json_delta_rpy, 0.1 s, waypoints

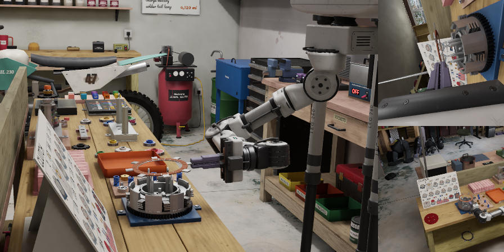R 737 132 125, 98 -20 -5, -5 1 -100, 2. Base. Camera 1329 1306 511, -43 -88 -22, -90 43 2

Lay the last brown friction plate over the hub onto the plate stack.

{"arm": {"position": {"x": 0.1, "y": -0.1, "z": -21.2}, "rotation": {"roll": 0.8, "pitch": 0.0, "yaw": -0.3}, "grip": 0.00}, "base": {"forward": -0.4, "left": 0.1, "turn_left": 0.0}}
